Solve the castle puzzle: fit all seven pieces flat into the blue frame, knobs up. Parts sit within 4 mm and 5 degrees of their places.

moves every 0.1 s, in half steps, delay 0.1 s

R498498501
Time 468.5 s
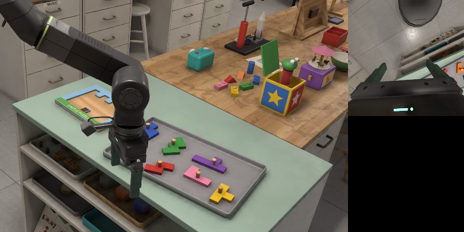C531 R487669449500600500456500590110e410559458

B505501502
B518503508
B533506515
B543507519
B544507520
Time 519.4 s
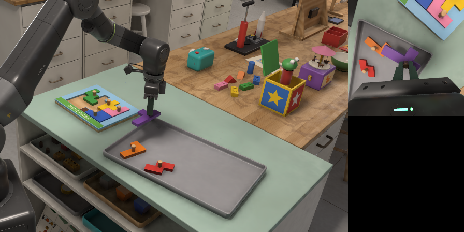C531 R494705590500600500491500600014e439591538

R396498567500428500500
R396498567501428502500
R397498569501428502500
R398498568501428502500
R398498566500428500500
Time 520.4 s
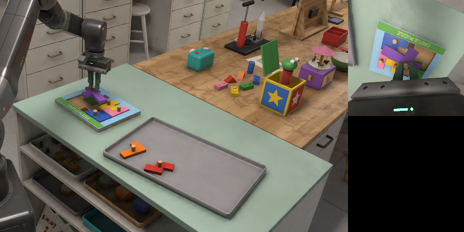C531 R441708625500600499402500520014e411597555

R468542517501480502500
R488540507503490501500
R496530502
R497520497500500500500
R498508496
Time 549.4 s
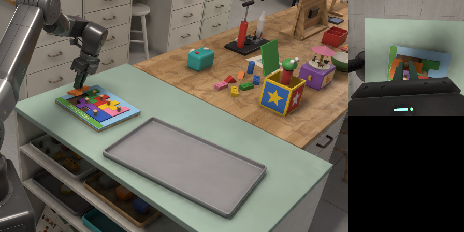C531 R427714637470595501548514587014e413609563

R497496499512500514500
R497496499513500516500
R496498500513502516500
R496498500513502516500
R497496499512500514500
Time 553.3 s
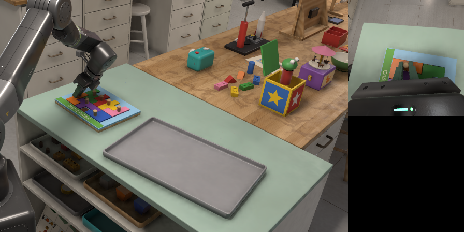C531 R425723637453586520546505589014e421612562

R498500496501500497500
hold
hold
R499500498500500500519
hold
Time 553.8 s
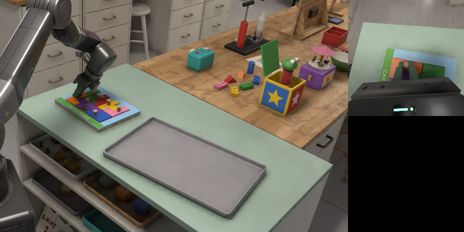C531 R425723637453586520546504588014e421611562

hold
hold
hold
hold
hold
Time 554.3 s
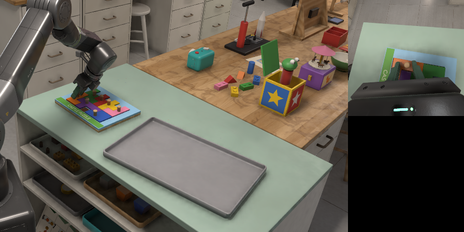C531 R425723637453586520546504588033e421611562

hold
R499482498
R498462496
R497436493
R496420486500500500540
R492410475500500500540
R489412463500500500540
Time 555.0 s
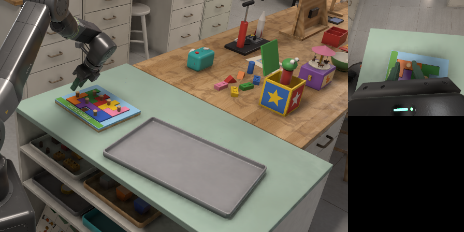C531 R425709636453586521547504588033e418600555

R488420460500500500540
R489434457500500500540
R490454465500500500537
R493472477
R495486489
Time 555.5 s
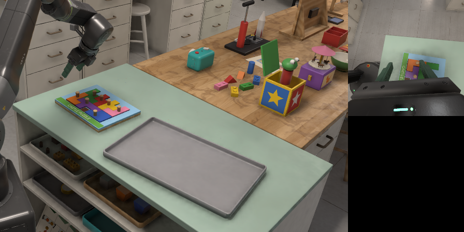C531 R422692626454586521547504588073e415586545

hold
hold
hold
hold
hold
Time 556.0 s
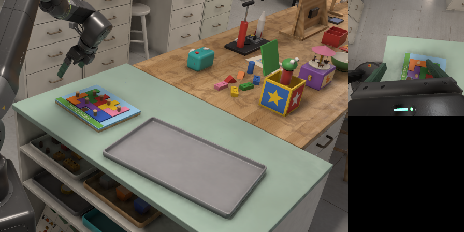C531 R422691625454586521547504588110e415586544

hold
hold
hold
hold
hold
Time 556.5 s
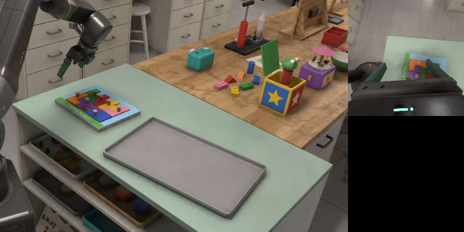C531 R422691625454586521547504588110e415586544

hold
hold
hold
hold
hold
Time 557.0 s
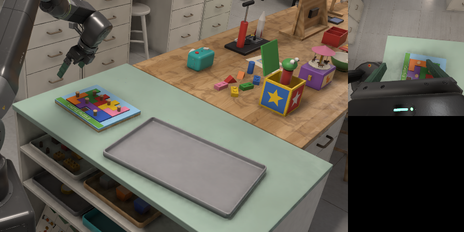C531 R422691625454586521547504588110e415586544

done
